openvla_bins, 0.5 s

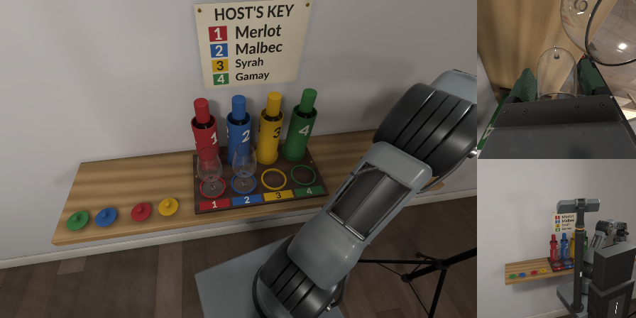R 494 -36 645, 0 64 77, 63 60 -50, 76. Base. Camera 592, 0 -64 -77

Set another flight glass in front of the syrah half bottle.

128 127 126 128 128 128 147 128 128 128
